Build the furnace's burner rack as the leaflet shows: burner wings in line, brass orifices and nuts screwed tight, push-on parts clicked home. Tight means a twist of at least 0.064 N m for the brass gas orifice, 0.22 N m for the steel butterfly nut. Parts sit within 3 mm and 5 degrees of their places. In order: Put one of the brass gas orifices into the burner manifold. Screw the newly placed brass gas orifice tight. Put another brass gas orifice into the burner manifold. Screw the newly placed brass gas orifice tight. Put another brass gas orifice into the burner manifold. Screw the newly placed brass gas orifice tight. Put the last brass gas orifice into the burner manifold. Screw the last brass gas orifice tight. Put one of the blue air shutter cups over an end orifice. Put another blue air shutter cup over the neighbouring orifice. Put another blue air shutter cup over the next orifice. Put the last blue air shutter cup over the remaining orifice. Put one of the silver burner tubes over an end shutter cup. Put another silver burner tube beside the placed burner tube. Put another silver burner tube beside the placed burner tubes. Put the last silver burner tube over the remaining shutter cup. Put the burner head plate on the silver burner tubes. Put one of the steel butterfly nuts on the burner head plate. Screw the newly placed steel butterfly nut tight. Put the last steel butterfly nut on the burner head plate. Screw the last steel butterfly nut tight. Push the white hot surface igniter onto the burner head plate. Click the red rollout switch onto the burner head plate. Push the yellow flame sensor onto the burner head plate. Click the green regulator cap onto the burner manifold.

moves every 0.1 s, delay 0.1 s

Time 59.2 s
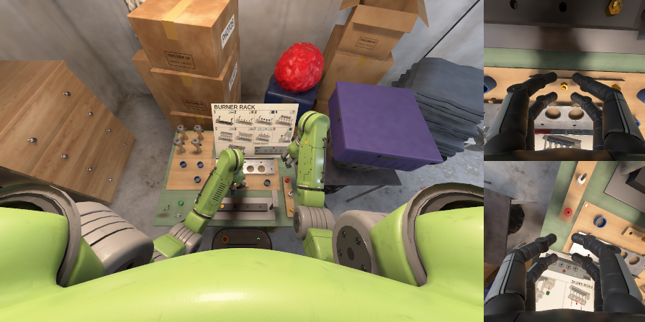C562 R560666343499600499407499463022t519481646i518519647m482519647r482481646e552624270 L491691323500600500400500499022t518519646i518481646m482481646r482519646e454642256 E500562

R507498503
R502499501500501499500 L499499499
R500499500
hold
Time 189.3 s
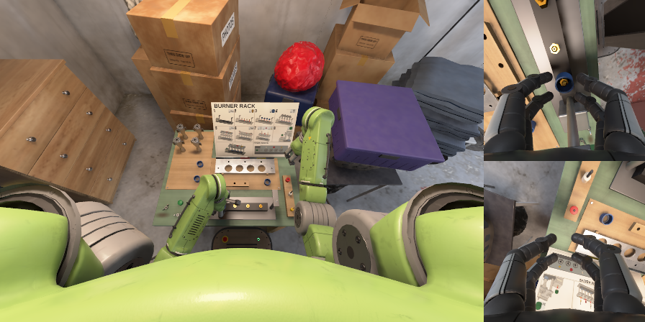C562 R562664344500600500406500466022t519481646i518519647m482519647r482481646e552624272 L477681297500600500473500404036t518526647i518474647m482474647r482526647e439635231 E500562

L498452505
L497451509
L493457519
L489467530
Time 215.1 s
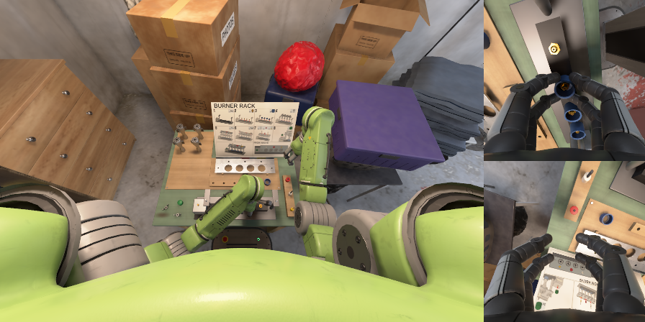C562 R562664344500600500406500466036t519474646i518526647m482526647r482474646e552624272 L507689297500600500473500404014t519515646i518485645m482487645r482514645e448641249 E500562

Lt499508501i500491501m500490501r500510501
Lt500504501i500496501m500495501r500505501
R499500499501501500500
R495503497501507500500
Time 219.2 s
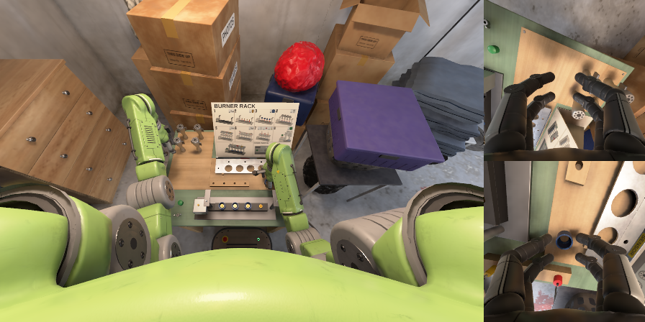C562 R534690328500600500475500597036t519474646i518526647m482526647r482474646e549642254 L415662358500600500466500594030t519523647i518477646m482477646r482523646e439610285 E500562

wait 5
R500506499500500501500
R500512499
R500514499
R500512499
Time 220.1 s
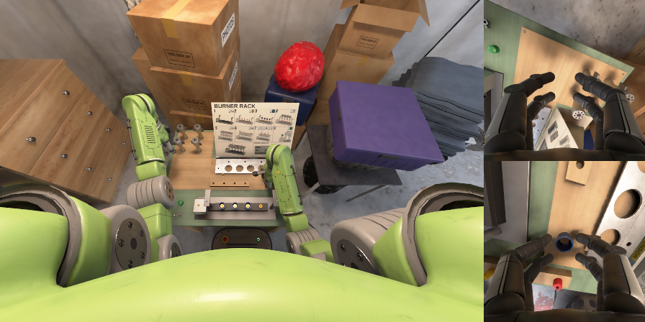C562 R534694328500600500475500597036t519474646i518526647m482526647r482474646e549643254 L415662358500600500466500594030t519523647i518477646m482477646r482523646e439610285 E500562

R500509499
R501505499
R501502499
hold
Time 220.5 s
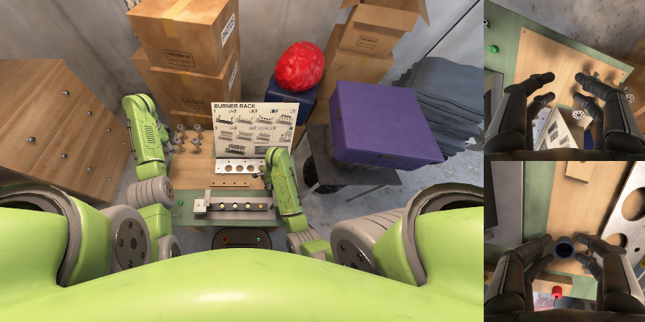C562 R534697328500600500475500597036t519474646i518526647m482526647r482474646e549643253 L415662358500600500466500594030t519523647i518477646m482477646r482523646e439610285 E500562

hold
Rt500502500i500497500m500497500r500502500
Rt500507500i500491500m500491500r500508500
Rt500511500i500488500m500488500r500511500
Rt500511500i500488500m500488500r500512500
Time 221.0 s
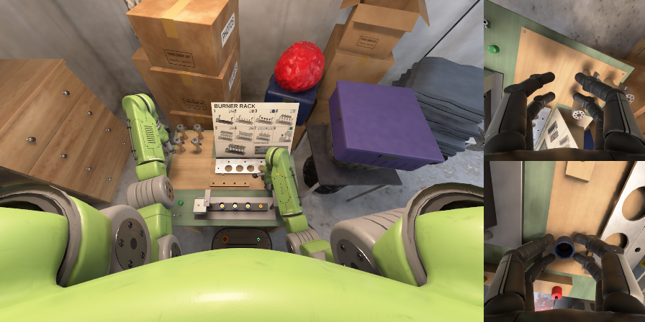C562 R534697328500600500475500597022t519481646i518519647m482519647r482480647e549643253 L415662358500600500466500594030t519523647i518477646m482477646r482523646e439610285 E500562

Rt500504500i500494499m500494499r500505500
Rt500504500i500496499m500496499r500505500
Rt500502499i500495498m500495498r500504498
Rt500507497i500489496m500489496r500511496
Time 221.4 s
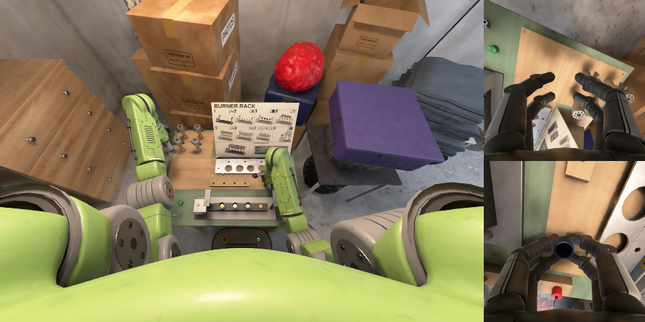C562 R534697328500600500475500597011t519486647i518513647m482514647r482485647e549643253 L415662358500600500466500594030t519523647i518477646m482477646r482523646e439610285 E500562

Rt500510496i500483493m500483493r500516493
Rt500510496r500516493
R500499499t499510496
R499492499m500488495
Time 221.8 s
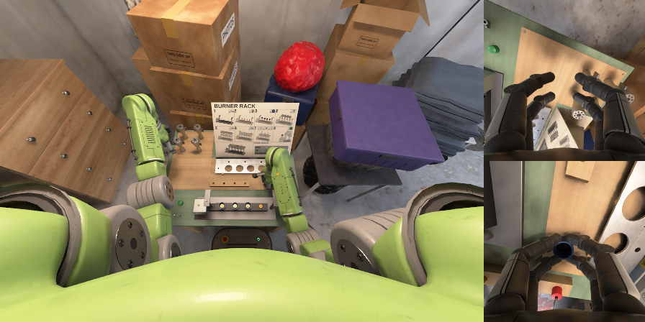C562 R534697328500600500475500597005t520489645i518510646m482509645r482488645e549643253 L415662358500600500466500594030t519523647i518477646m482477646r482523646e439610285 E500562

R495485497
R483480493t499509496
R470478489
R462480485 L500499499
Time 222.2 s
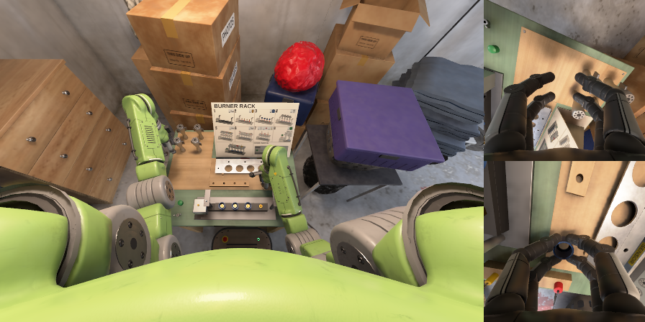C562 R526689326500600500475500597005t519489645i518510646m482510645r482488645e549642253 L415662358500600500466500594030t519523647i518477646m482477646r482523646e439610285 E500562

R460484481
R469485472
R483485463
R502486458
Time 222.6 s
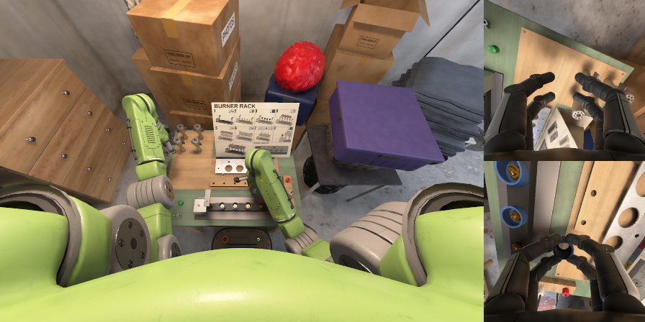C562 R513682314500600501475500597005t519489645i518510646m482510645r482488645e550641249 L415662358500600500466500594030t519523647i518477646m482477646r482523646e440610285 E500562

R518489457
R524497460
R522506467
R514512480
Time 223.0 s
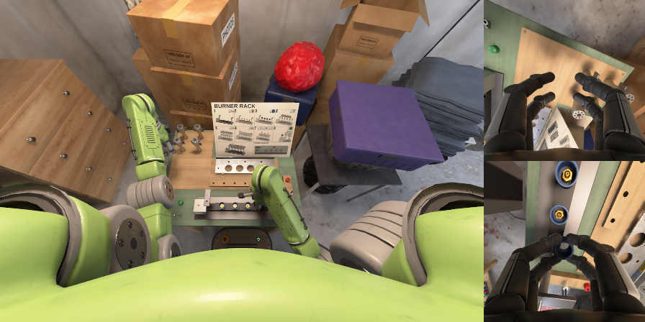C562 R521681298499600501475499597005t519489645i518510646m482510645r482488645e559639235 L415662358500600500466500594030t519523647i518477646m482477646r482523646e439610286 E500562

R506514492
R501511498
R500507499
R501503498500500499500
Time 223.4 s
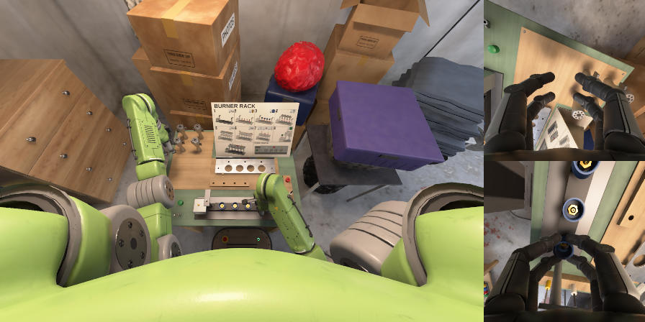C562 R522685296500600500475500597005t519489645i518510646m482510645r482488645e561640231 L415662358500600500466500594030t519523647i518477646m482477646r482523646e439610285 E500562

hold
hold
hold
R500500500
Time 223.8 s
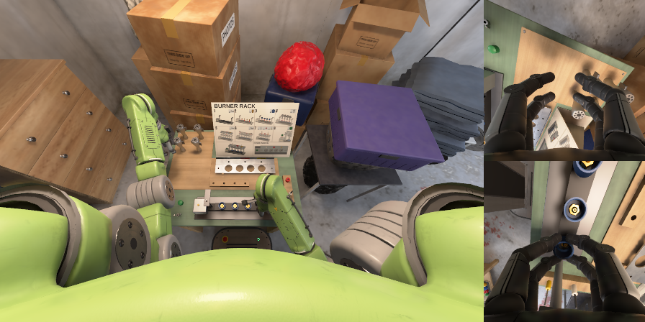C562 R522686296500600500475500597005t519489645i518510646m482510645r482488645e561640232 L415662358500600500466500594030t519523647i518477646m482477646r482523646e439610286 E500562

hold
hold
hold
hold
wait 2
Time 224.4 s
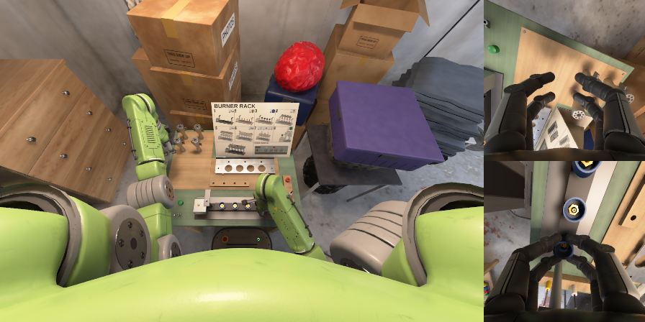C562 R522686296500600500475500597005t519489645i518510646m482510645r482488645e561640232 L415662358500600500466500594030t519523647i518477646m482477646r482523646e439610286 E500562

hold
R500500500
R500502501
R501503500i501487494m501488495r501514494
R501503499t498510495i501487494m501488495r501514494
R500503499i501487494m501488495r501514494
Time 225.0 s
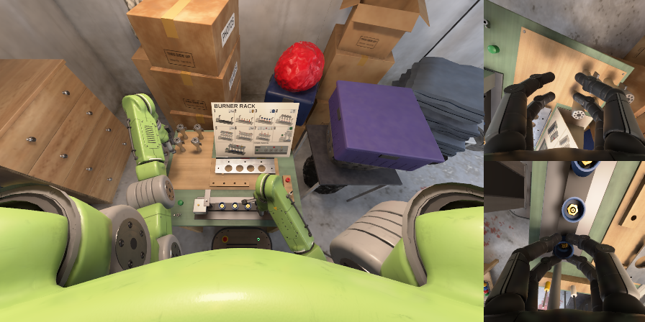C562 R523687296501600500475500597005t519489645i518510646m482510645r482488645e561640232 L415662358500600500466500594030t519523647i518477646m482477646r482523646e439610286 E500562

R500504499t498509496i501486494m501488495r501514494
R500504499i501486494m501488495r501514494
R500503499i501486494m501487495r501514494
Ri501486494m501487495r501514494
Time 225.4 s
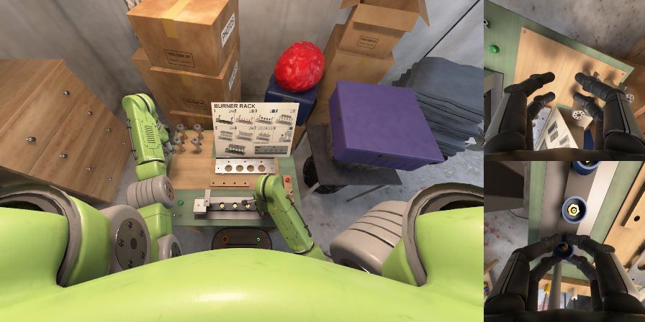C562 R522689296500600500475500597005t519489645i518510646m482510646r482488645e561640232 L415662358500600500466500594030t519523647i518477646m482477646r482523646e439610286 E500562

R501501499i501486494m501487494r501514494
R501502499i501486494m501487494r501514494
Ri502486494m502487494r501514494
Ri502486494m502488495r502514494
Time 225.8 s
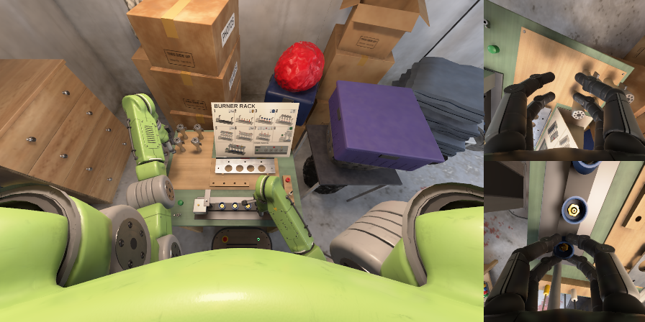C562 R522689297500600500475500597005t519489645i518510646m482510646r482488645e561640231 L415662358500600500466500594030t519523647i518477646m482477646r482523646e439610286 E500562

Ri502486494m502488495r502514494
Ri502486494m502488495r502514494
Ri502486494m502487494r502514494
Rt499505498i501493497m501494497r501507497 L504500502500503500500t500506500i500494500m500494500r500506500
Rt500501500i500499500m500499500r500501500 L510502508500507500500
Rt500499500i500501500m500501500r500499500 L519505517500514500500
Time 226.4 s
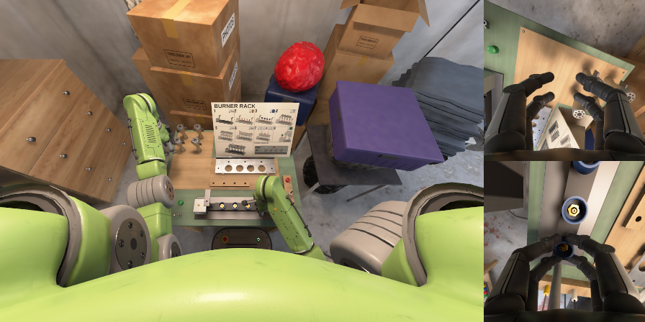C562 R522689297500600500475500597007t519488646i518511646m482511646r482488646e561640231 L417662360500600500471500596039t519528647i518473646m482473646r482527646e440610287 E500562

Rt500498500i500501500m500501500r500498500 L529508526500521500500
R500496499t500498500i500502500m500502500r500498500 L535509532500525500500
R500488499t500497500i500502500m500503500r500497500 L537509533501527500500
R501475500t499491500i500510500m500511500r500491500 L532507528501523500500
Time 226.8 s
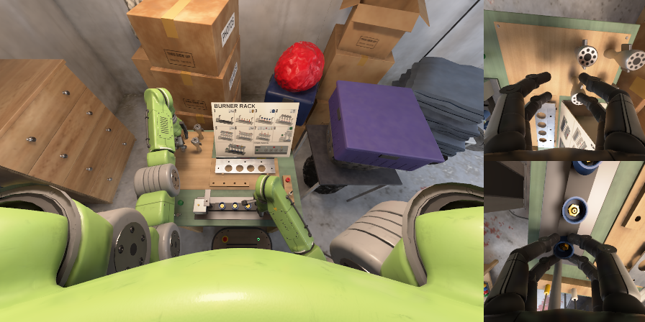C562 R522687296500600500475500597012t519485646i518514646m482513646r482485646e561640231 L431666373500600499506501600042t519529647i518471646m482471646r482529646e443608298 E500562

R501461501500499500500t499489500i500512500m500512500r500490500 L523505519501516500500
R501453502500497500500t499493500i500509500m500509500r500493500 L515502512501511500500
R502451506500494500500t500499500i500503500m500503500r500498500 L508501506501506500500
R504452512500490500500 L504500502501503500500
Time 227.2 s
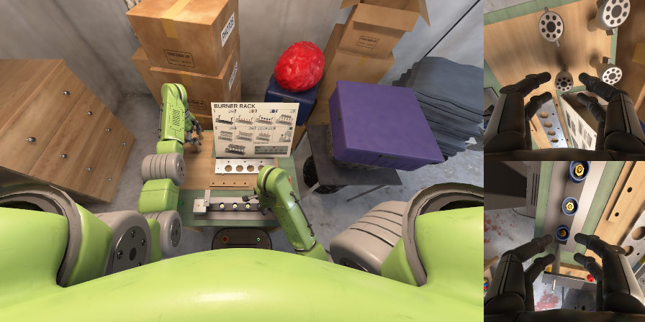C562 R523668298500600500471500596032t518476646i518524646m482524646r482476646e558633235 L438668380500600499524501597042t519529647i518471646m482471646r482529646e446606303 E500562

R507455520500484500500t500501501m500499500r500501501 L501500500
R511464530500477500500
R515478540500469500500
R520490545501464499500
